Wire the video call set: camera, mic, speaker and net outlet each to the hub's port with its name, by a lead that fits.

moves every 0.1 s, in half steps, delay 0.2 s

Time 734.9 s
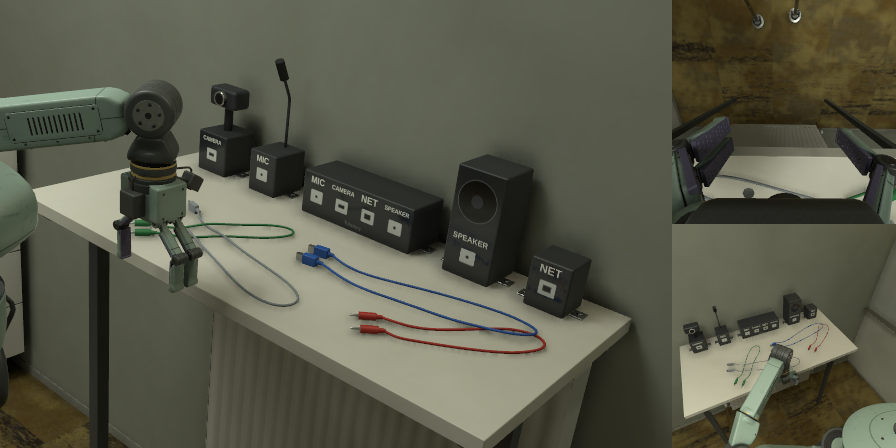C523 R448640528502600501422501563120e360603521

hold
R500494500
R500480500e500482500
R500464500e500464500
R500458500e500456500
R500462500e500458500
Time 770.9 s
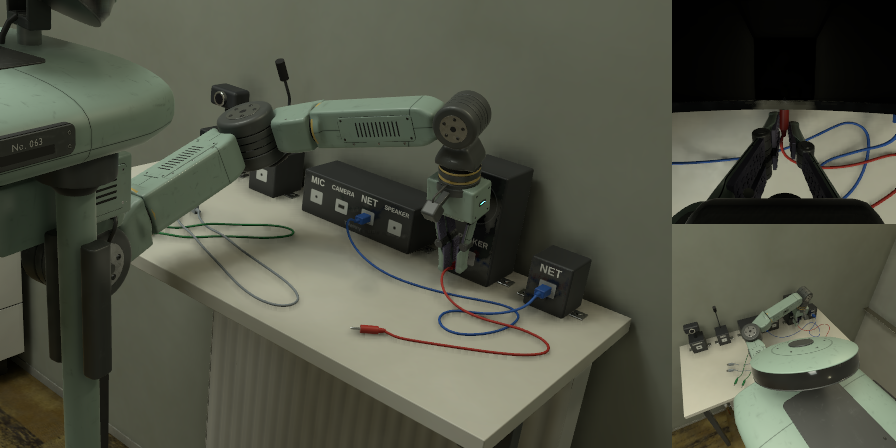C523 R563635557514598517578500437010e477602583

R511494513
R514496517
R514496517
hold
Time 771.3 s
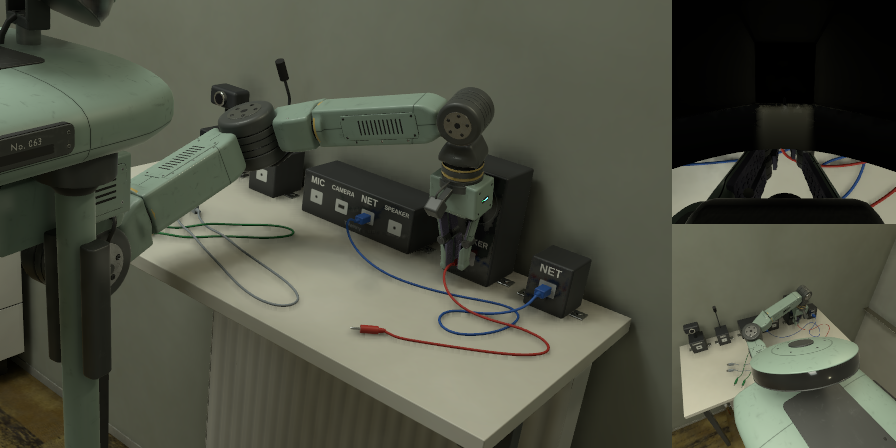C523 R564635558513598517578500437010e477601583

hold
R509498514
hold
R508498512
R504498505
R500500500
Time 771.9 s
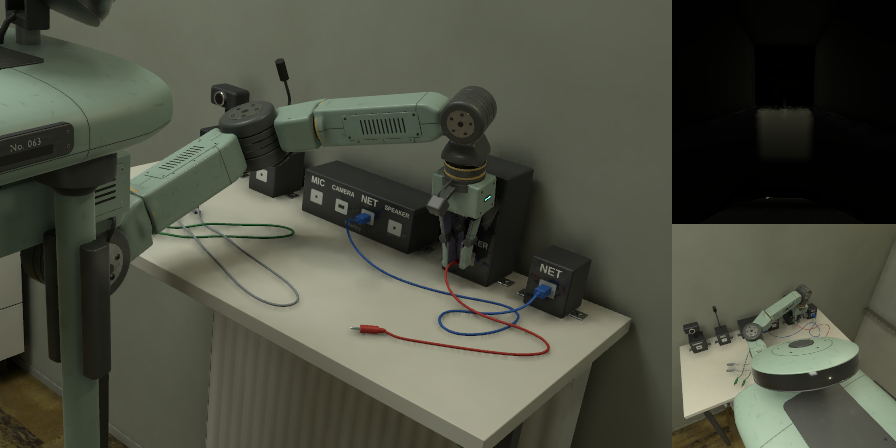C523 R565635558513598516578500437010e477601582

R497500499
R497498499
R497498499
hold
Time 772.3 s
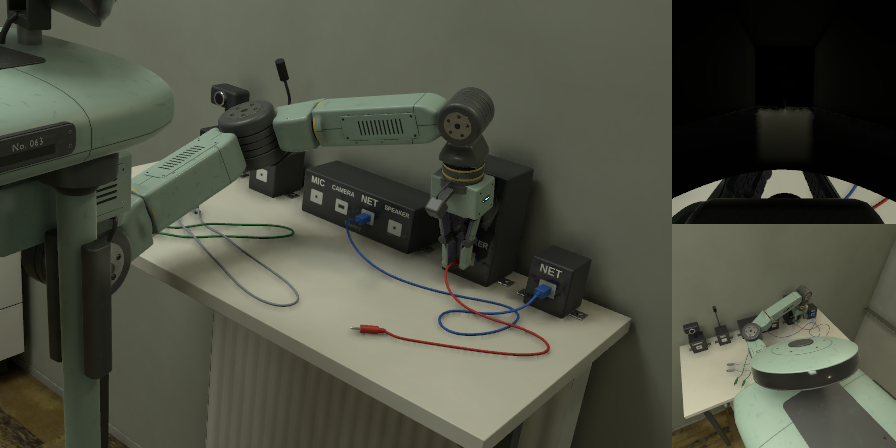C523 R565635558515597518578500437010e477601583

hold
R500500500
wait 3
R499500498500500500510
hold
hold
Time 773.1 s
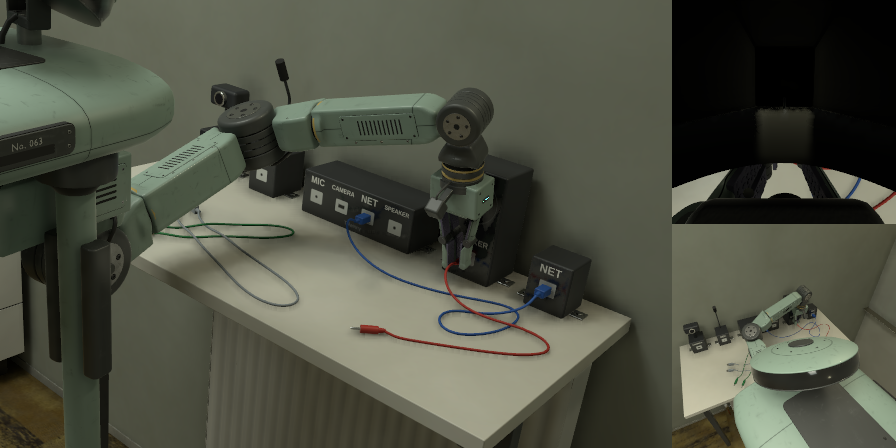C523 R565635558515597518578500437010e477601583

hold
R497492499
R493476492
R485464480497492497500
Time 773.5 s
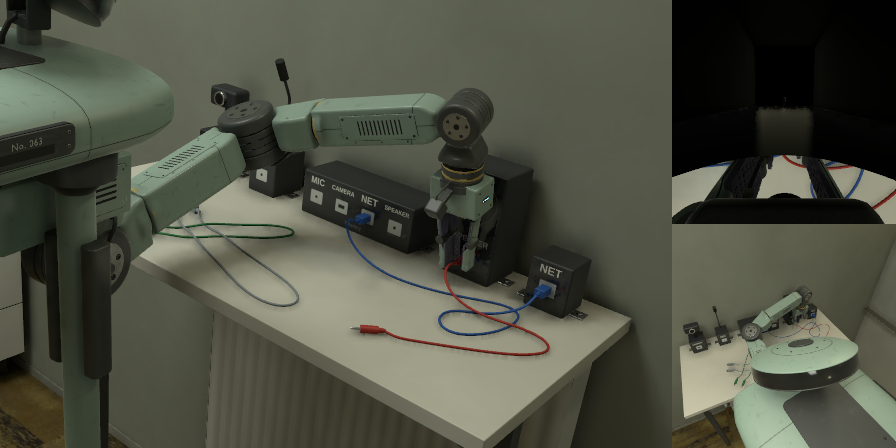C523 R565635558515597518578500437021e477601583

R473462463491474490500
R465468452486456483500
R467480452480442477500
R470490453474434473500
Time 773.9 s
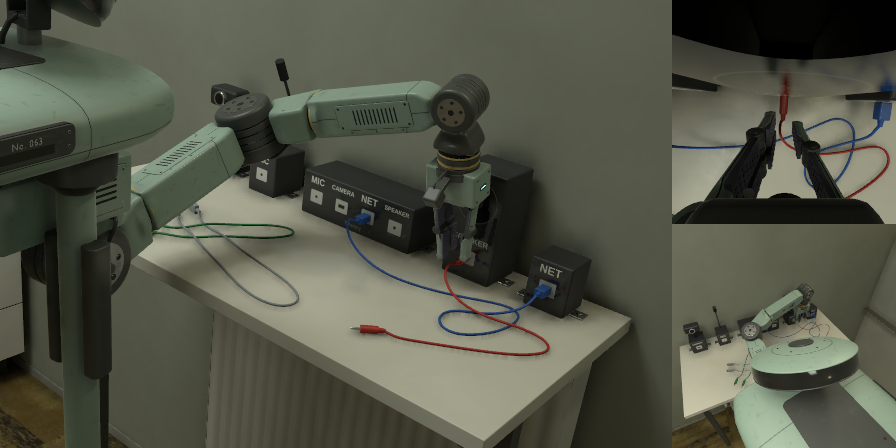C523 R560628552517597516585493448021e474597583

R471498457470432472500
R474500458470432474500
R473500456467430477500e476508516
R471500457467430483500e484504509
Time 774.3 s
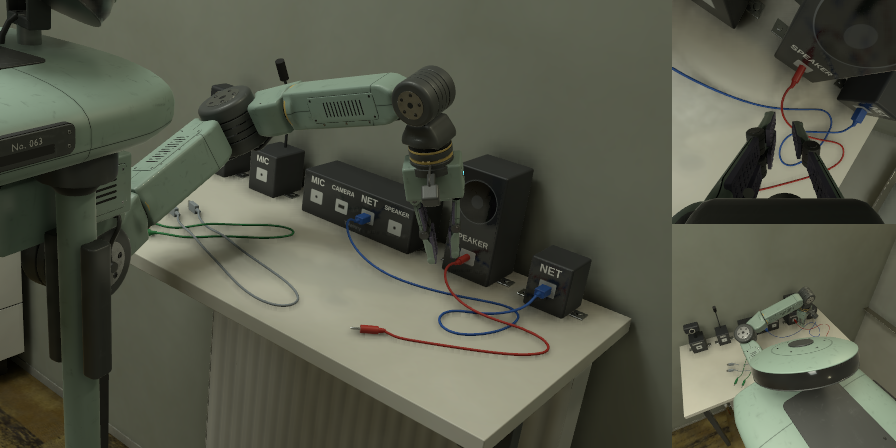C523 R554626542531595509595469497021e466597588

R469500456468428492500e490494503
R469500456468428500500
R471502455470428510500
R470504459472430518500
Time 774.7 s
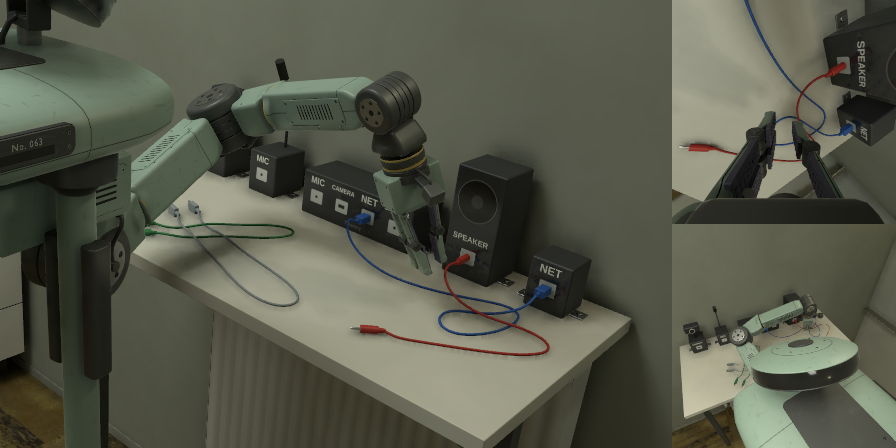C523 R547625533537593506578465552021e464596589

R470506461476432525500
R470506461481432532500
R470508459486432534500
R469514457490436535500
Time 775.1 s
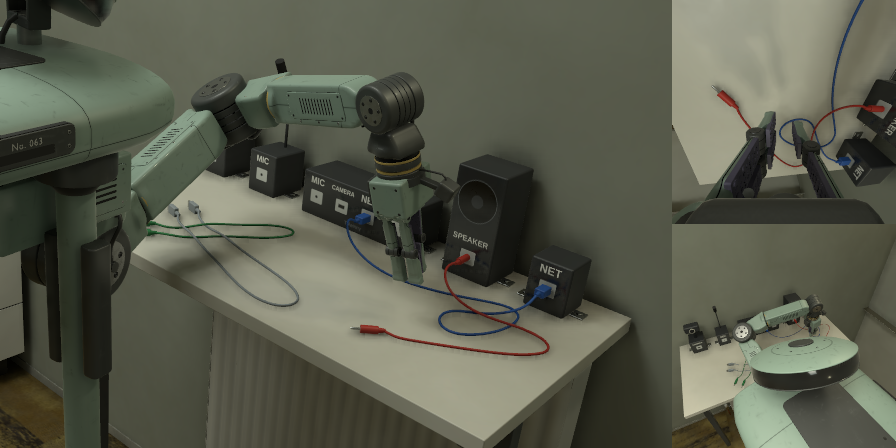C523 R540626524520598503543488590021e468590583

R467524458494448532500e531494473
R470530461497462522500e534520487
R478530471498480513500e529534499
R488524483499494504500e516526503
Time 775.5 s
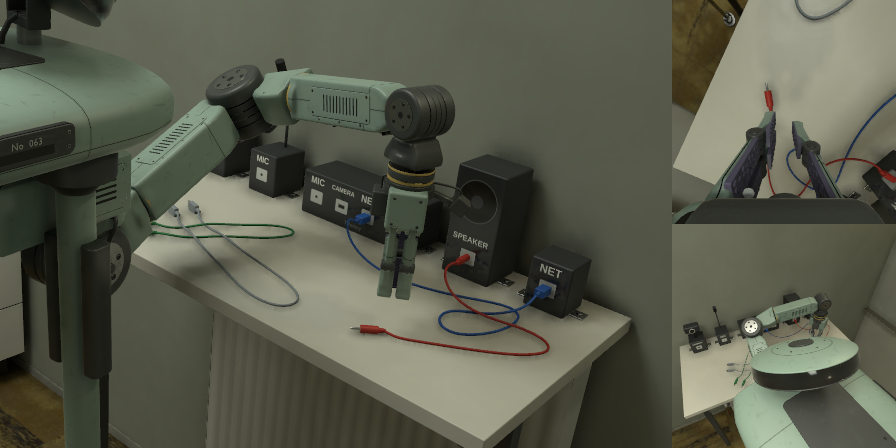C523 R534630515496600501502500600021e475589577

R496516493
R499508496
R499504498
hold
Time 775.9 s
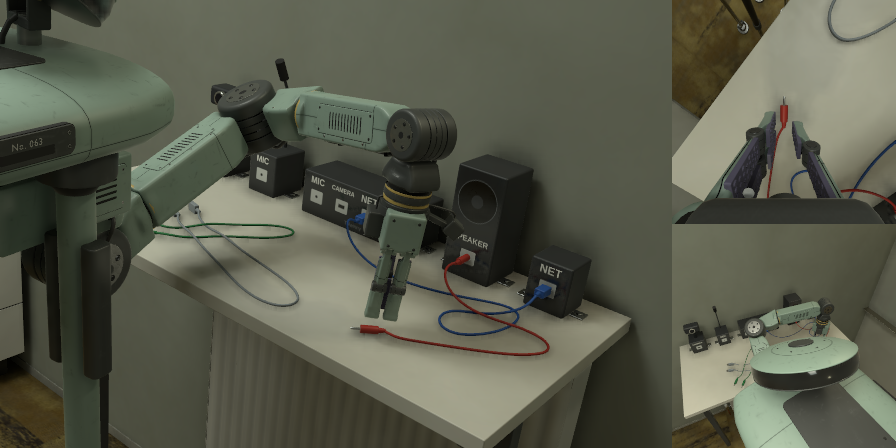C523 R531635511492600500496500600021e477592578

hold
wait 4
R501500502
hold
hold
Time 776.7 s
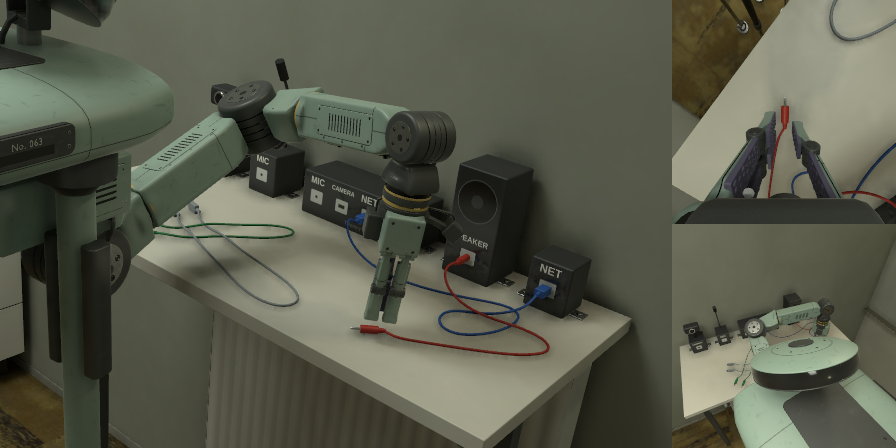C523 R531635511492600500497500600021e477592578

hold
R503514501
R503528503
R501532504
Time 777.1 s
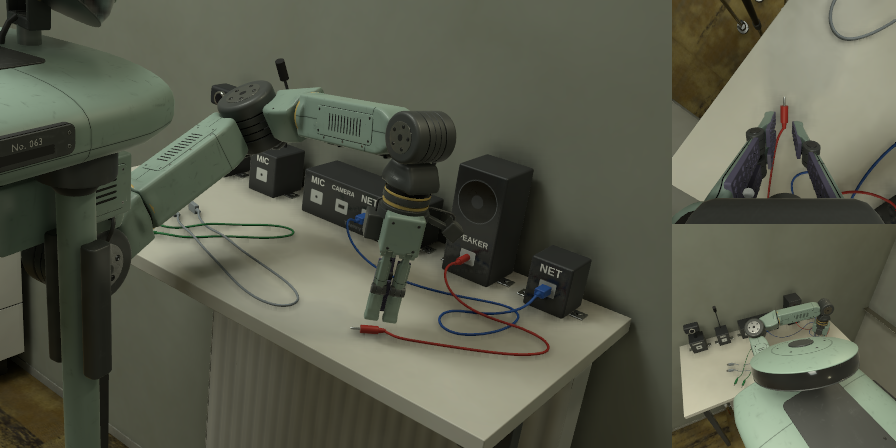C523 R531636511492600500496500600021e477593578

R498526501
R500518500
R500510500
R500506500
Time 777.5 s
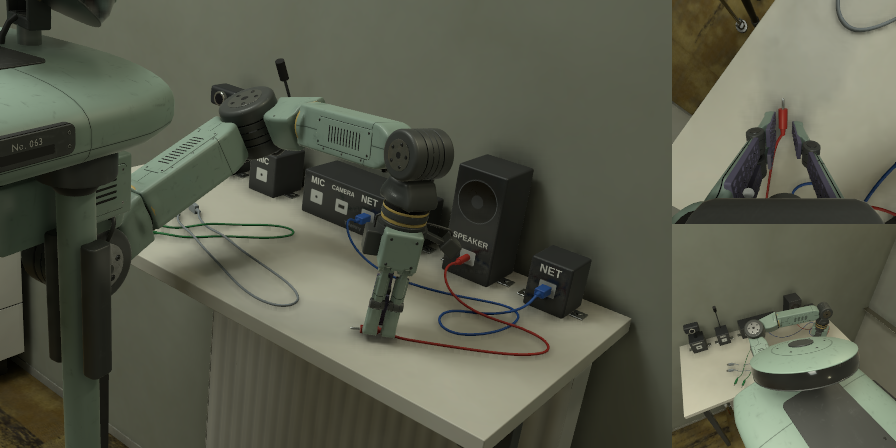C523 R532642512492600500497500600021e478595579

hold
R500502500500500500479
hold
hold
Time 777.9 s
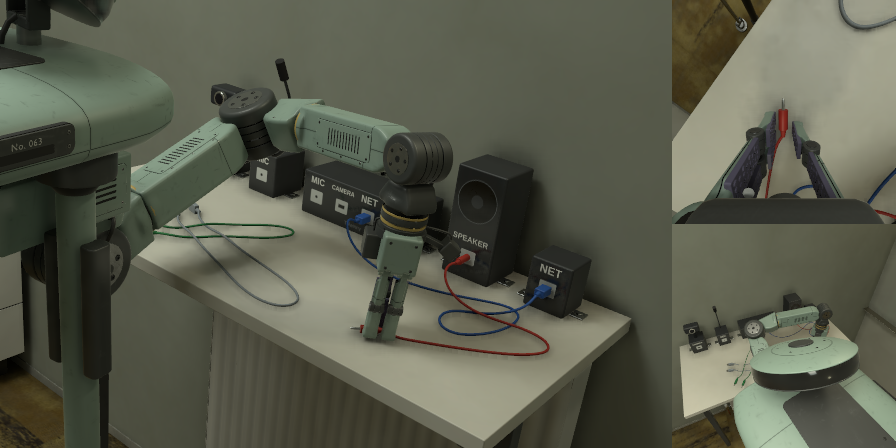C523 R531643512492600500497500600020e478595579

hold
hold
hold
hold
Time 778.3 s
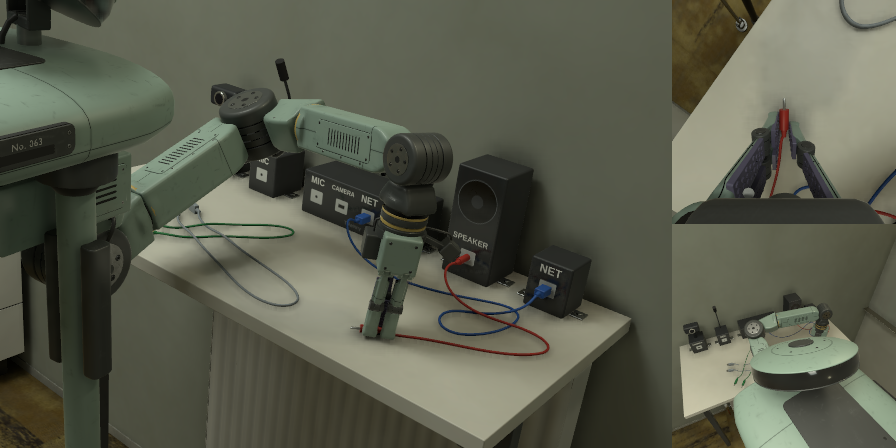C523 R531643512492600500497500600011e478595579

hold
hold
hold
R500482500
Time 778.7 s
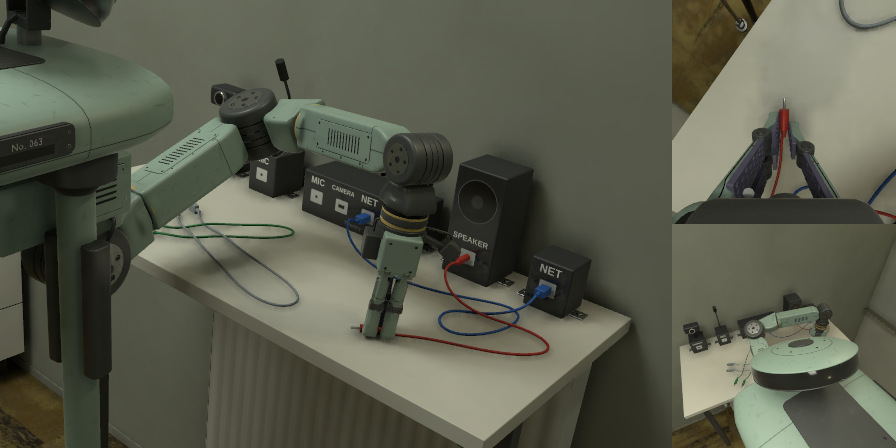C523 R531643512492600500497500600010e478595579

R499460504499502498500
R497440516500516487500
R496434533501532477500
R497446547505550469500
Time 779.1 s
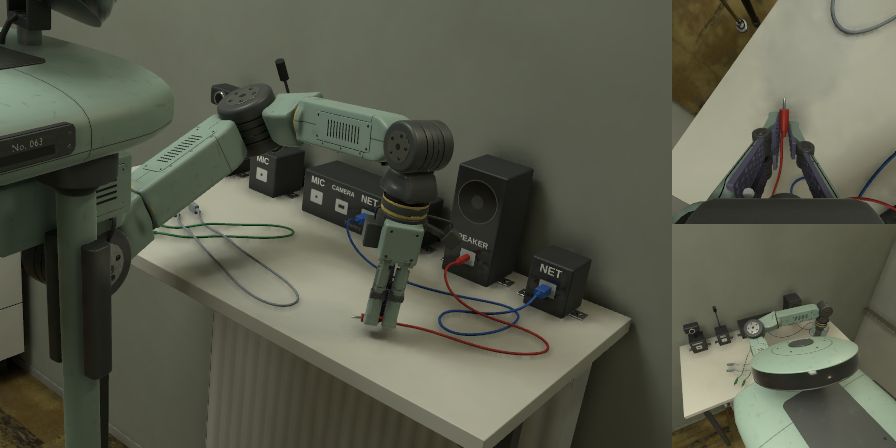C523 R531635513496600500501500600010e475593580

R495466556511564463500
R494480559518568465500
R493488561522568470500e446544547
R493494563527570479500e450546541
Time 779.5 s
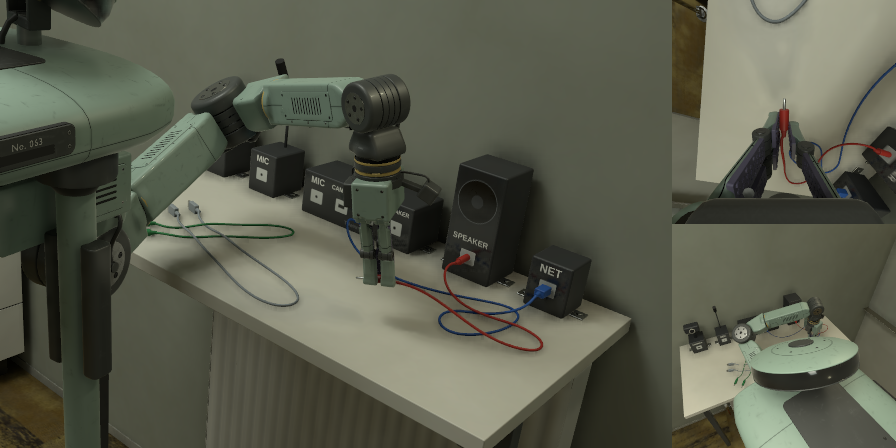C523 R530626525523597503542487590010e462596589

R493498568532572489500e438512529
R491500568535574499500e442502521
R489500569535574505500e453508517
R489502569532572513500e453496511
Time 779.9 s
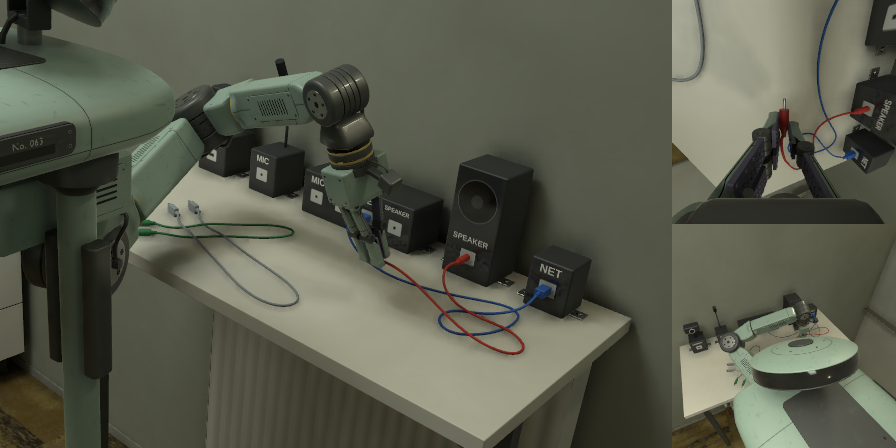C523 R528625539535593508579465550010e450601597

R491502568530572520500e466492505
R492502566525574525500e475484500
R495506567521574531500e489486497
R498510566513572534500e503490495
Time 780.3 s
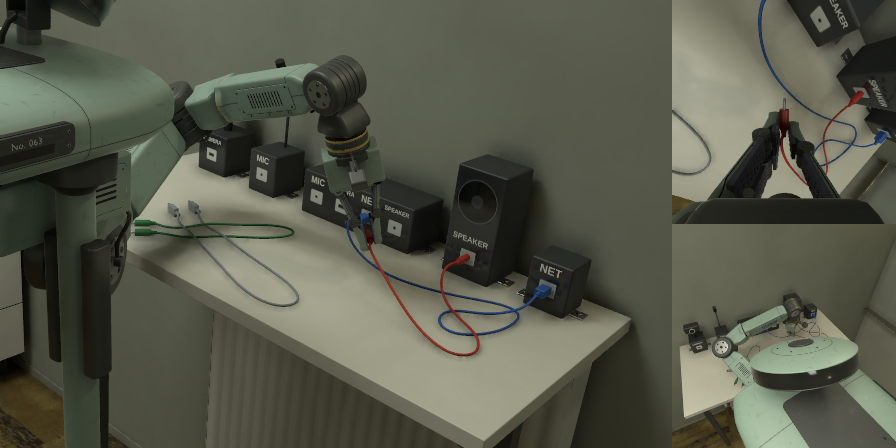C523 R526626554528595511596473494010e442600598

R505516566509570533500e508488493
R514522569505558528500e515496495
R522528567502544520500e516500497
R523528551501526510500e509492495
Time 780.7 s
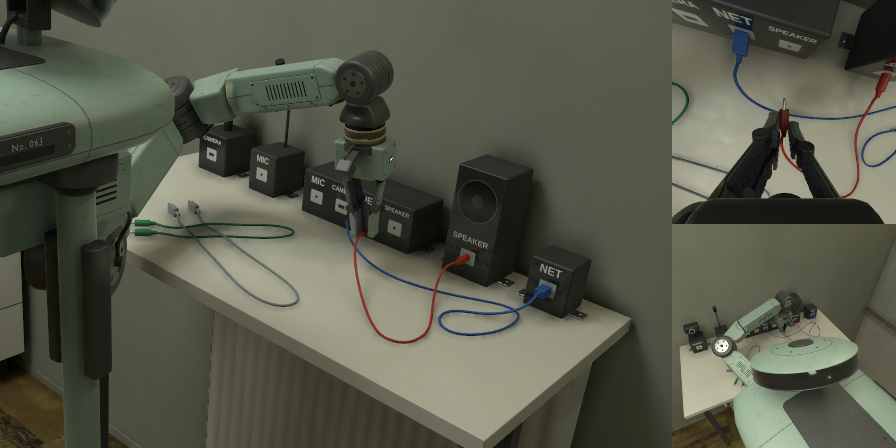C523 R527629569509599508585496447010e443599597

R521520533e503494497
R514510517e502498499
R507506508
R503502503500500500500
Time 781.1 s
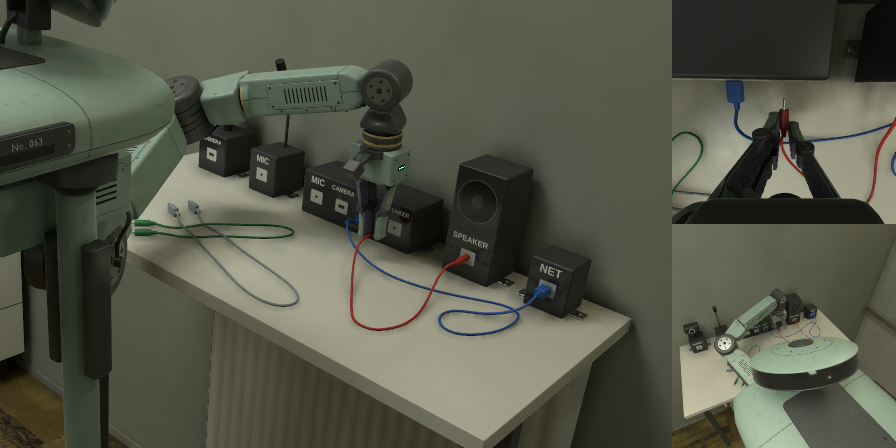C523 R532634577505600507578500437010e445598597

R501502502
hold
hold
hold
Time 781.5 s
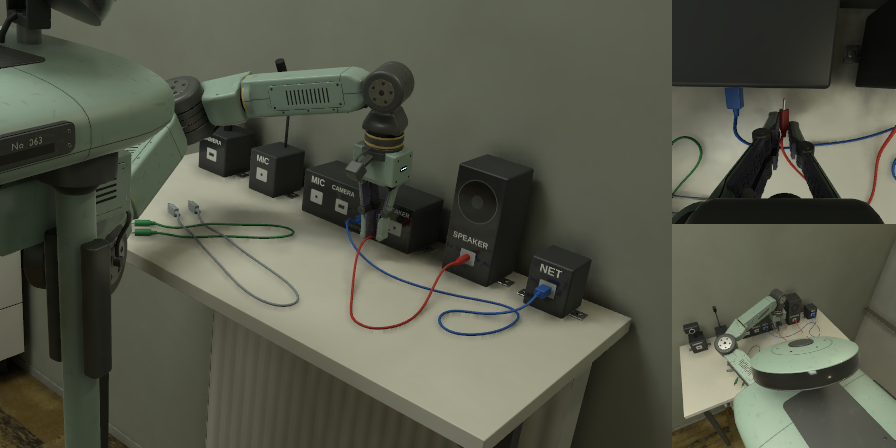C523 R532634577505600507578500437010e445598597

R506500506498500501500
R510500511496502501500
R510500511
R507500508
R507500508
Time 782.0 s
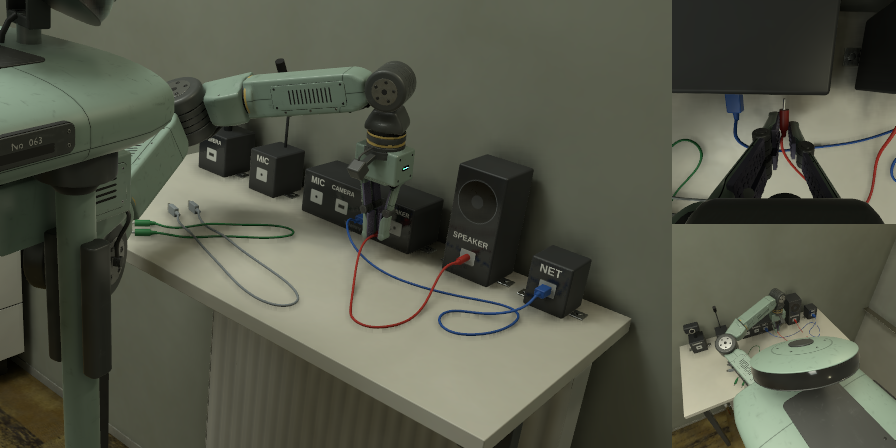C523 R533634579505600505577500437010e447599597

R507500508
R508500510
R508500512
R511500513
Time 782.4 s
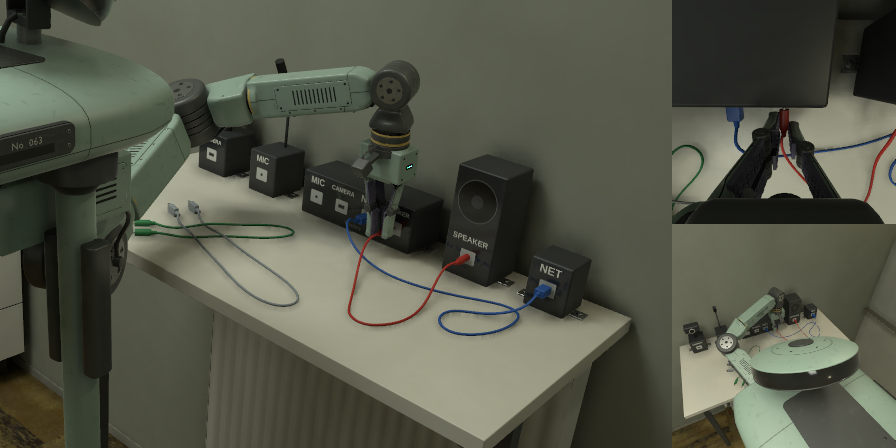C523 R535634581505600505577500437010e448599597

R511500513
R511500515
R512500517
hold
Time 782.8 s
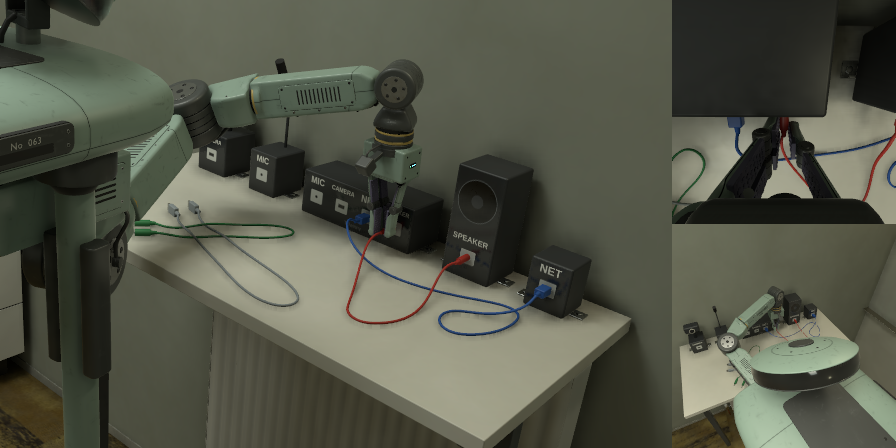C523 R536634582504600504577500436010e449599596

hold
R504500505
R500500500
R497500499
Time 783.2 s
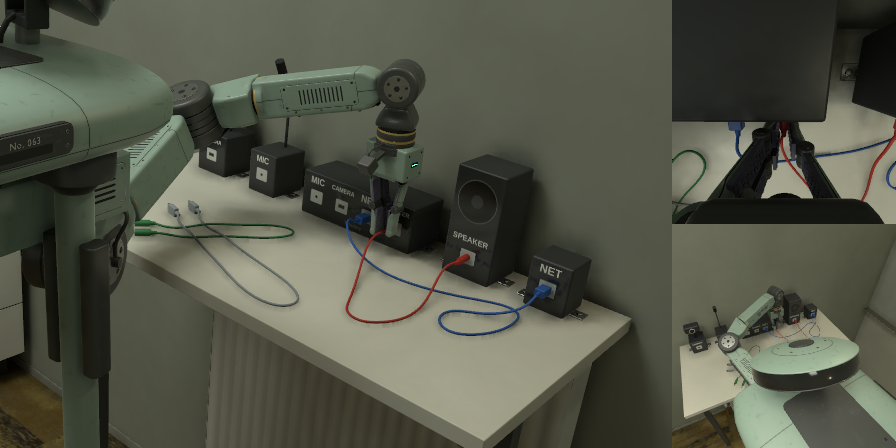C523 R536634582504600504577500436010e449599596

R497498497502500499500
hold
hold
R500500500
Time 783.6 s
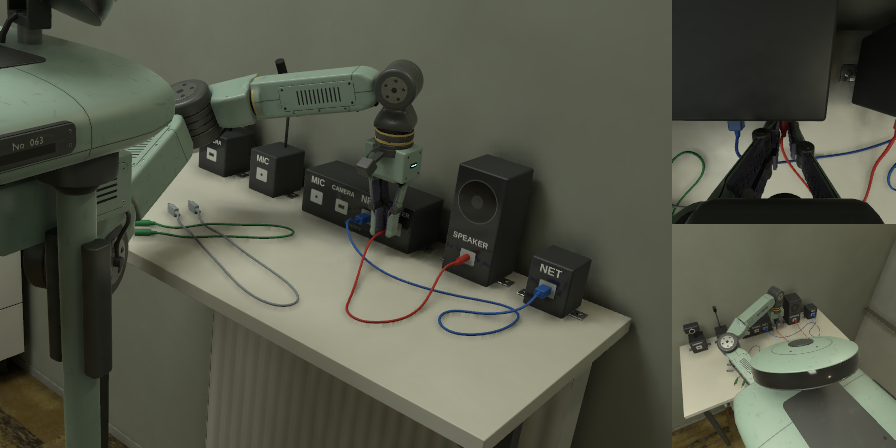C523 R536634582505600506577500437010e448599596

hold
hold
hold
R499500498500500500511
hold
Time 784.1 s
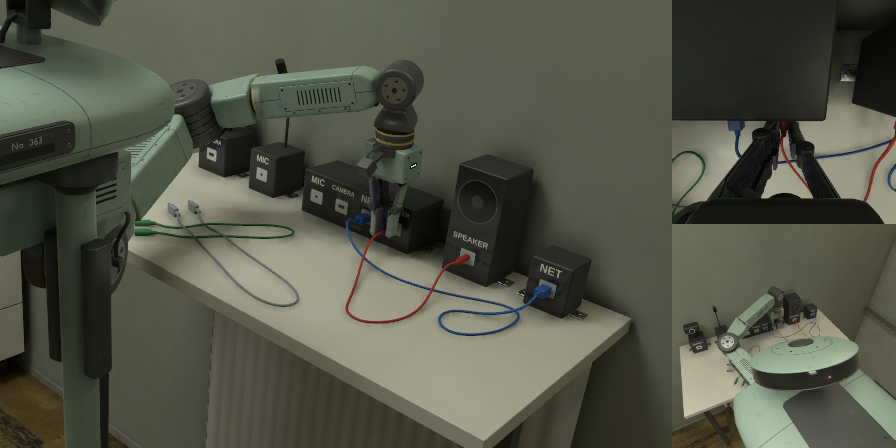C523 R536634582505600506577500437010e449599596

hold
hold
R498492501
R495476497
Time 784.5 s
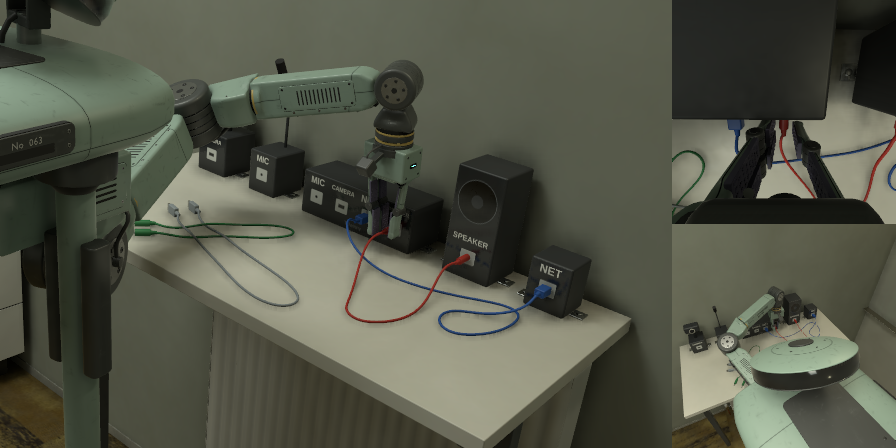C523 R536634582505600506577500437021e449599596

R480462498501496497505
R451458504505490490500
R422466511508478480500
R404482517512462467500
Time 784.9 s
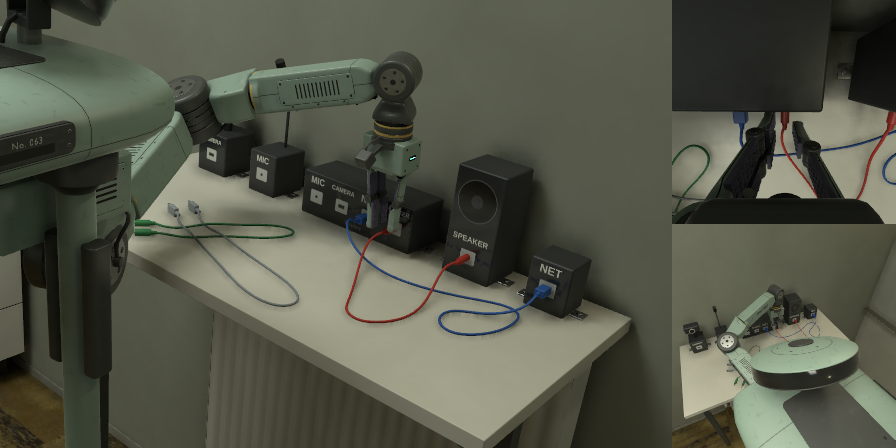C523 R533629582506600507579499438024e443596597

R396494522513448462500
R392498523507442470500
R394500522498440482500
R392502523492436488500
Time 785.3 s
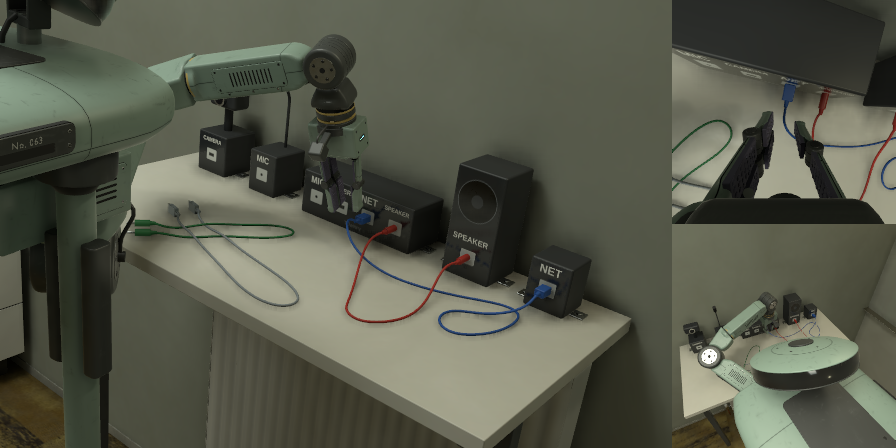C523 R512625586526594521592483464026e412596598

R391502521489436491500
R391502521489438491500
R391502521485436494500
R392502523483438499500
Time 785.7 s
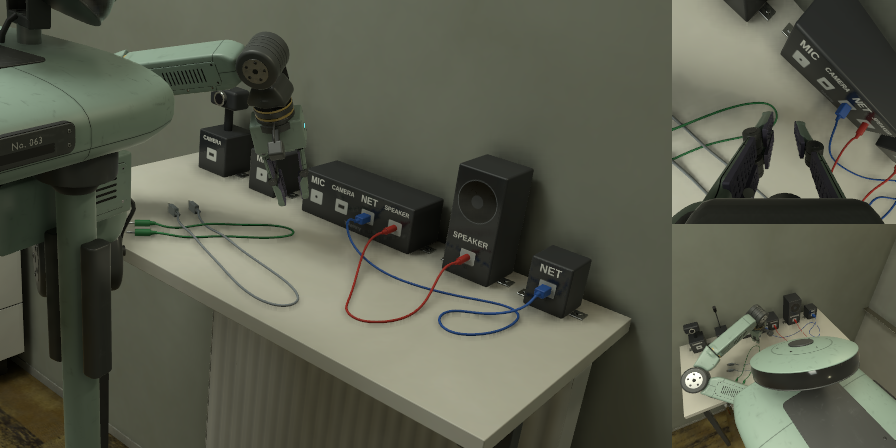C523 R489625590524593528596472509026e388598591

R393506520475438506500
R392510518463440514500e445484453
R400516516459452517500e455476452
R412526514465466514500e458496461
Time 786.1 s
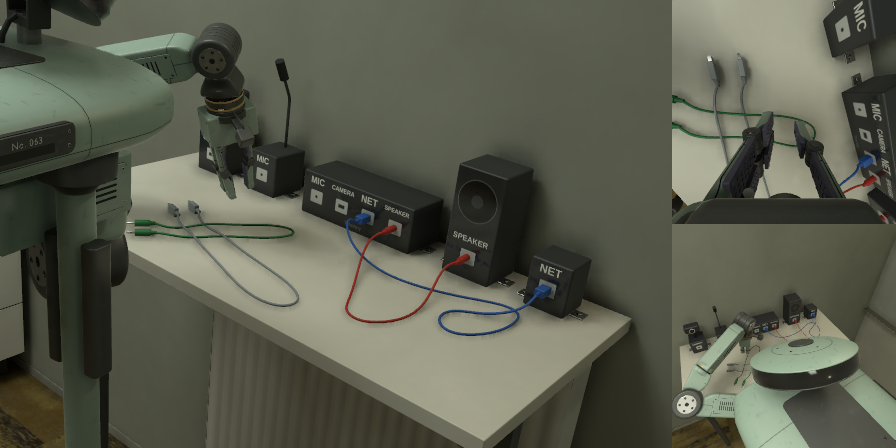C523 R465626595512597521580478555026e372598581

R430532512478480509500
R454530509489492506500
R476526504e481500481
R489516504e486482477
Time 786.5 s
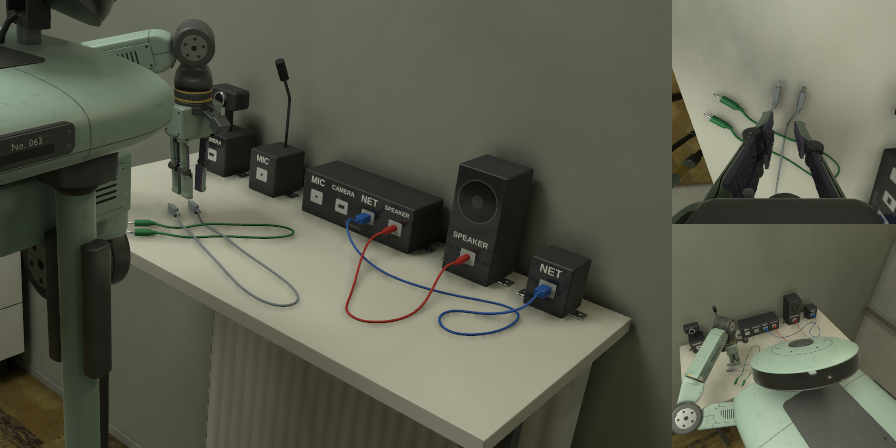C523 R448632598501600501567499575026e364600575

R494508502e494480483
hold
R500502500
hold
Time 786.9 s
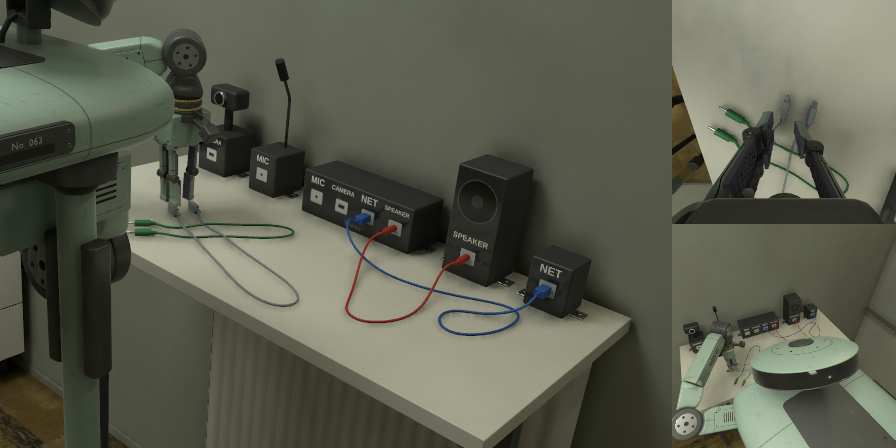C523 R445635598500600500567500574026e362597571

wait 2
R504502505492506509494
R508504510483514520500
R511508513473522532500
R510510511468526536500
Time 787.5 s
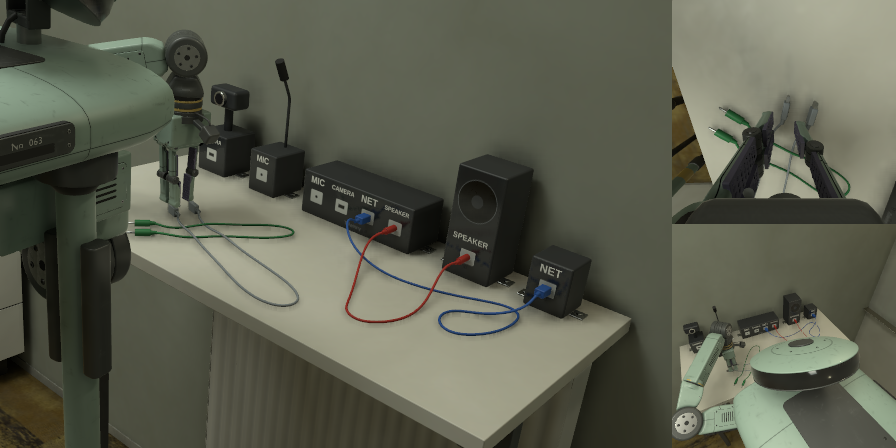C523 R446635599495600496569506572025e367595575

R509512508473522528500
R504514505485514518500
R501512502494506508500
R500510500
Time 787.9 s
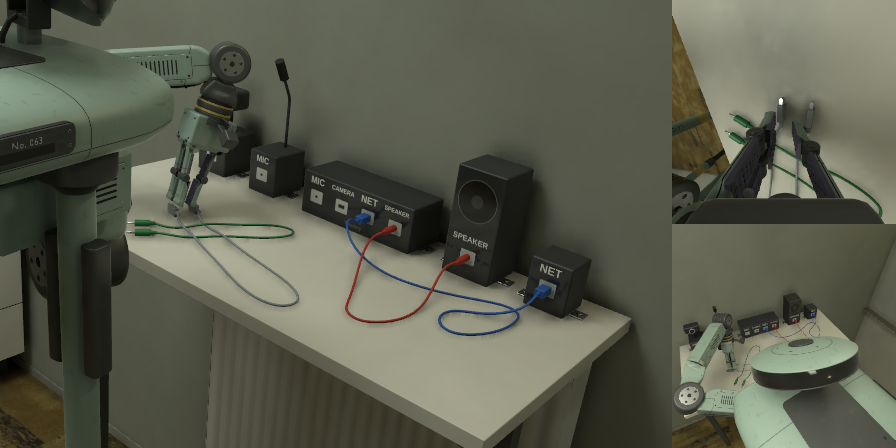C523 R448638601472594479575535556020e381594585

R500510500
R500512500500500500500
R495510497494500506500e506492500
R492506494489498512500e518476498
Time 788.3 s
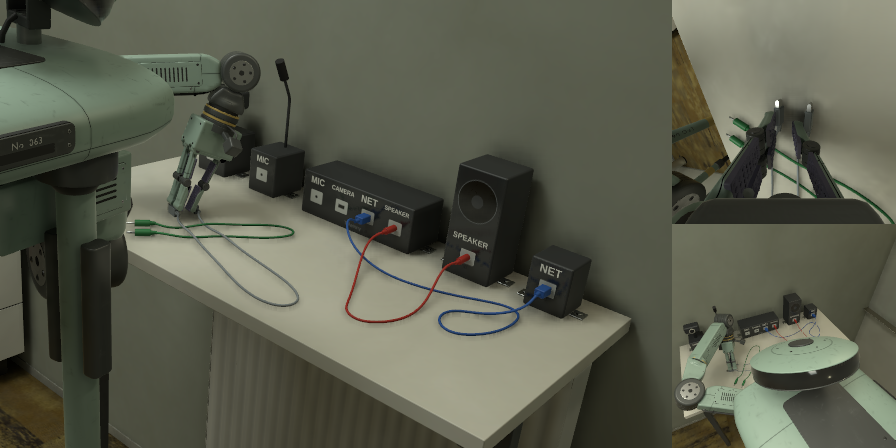C523 R448640601469593478575538554020e382594586

R492506494491498511500e513476496
R492508494496500506500e504486494
R491508492499502503500
R491508492501500497500
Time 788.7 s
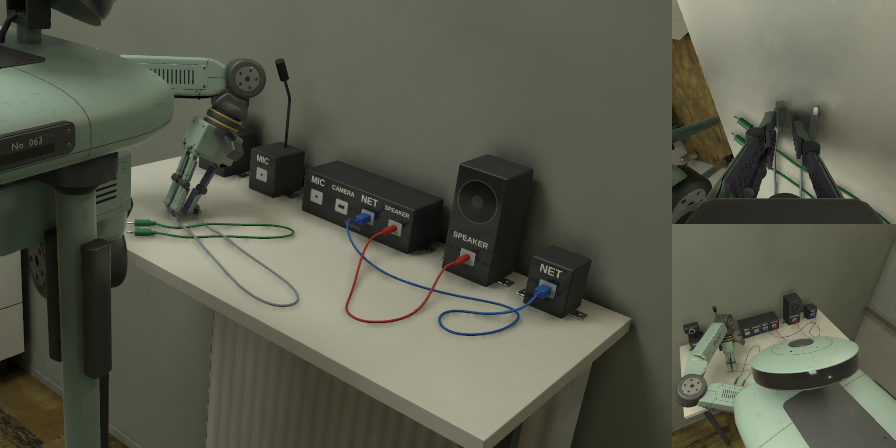C523 R446641600463589472571546552021e384590585

R491508492509500489500
R489508493513500481496
R491508492510500486500
R494508496504500494500
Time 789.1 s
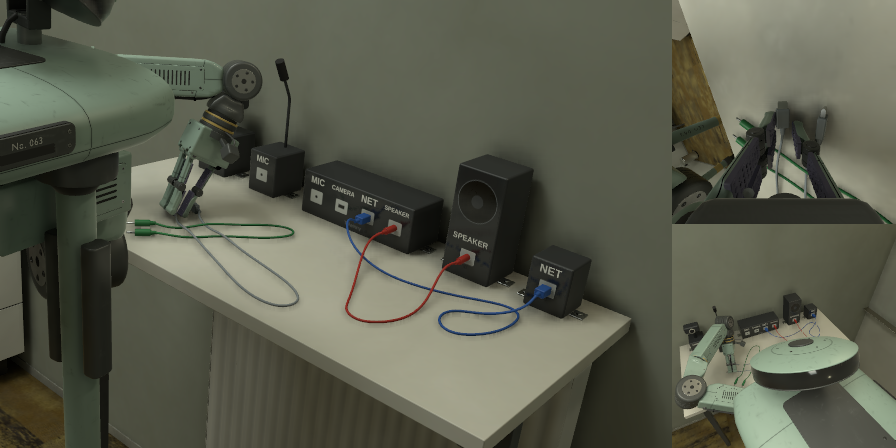C523 R445641599467591476574540554020e378591582

R494506494509500489500
R489506491515500480500
R486506488520502477500
R489506491524502475500
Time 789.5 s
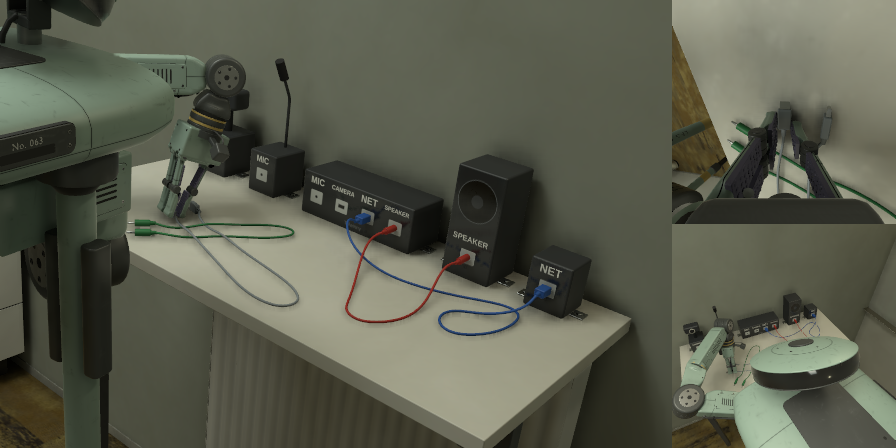C523 R443642598477596484577528557017e371592577

R491504492524500477500
R492504494521500481500e452520457
R497502497511500490500
R500500500503500497500
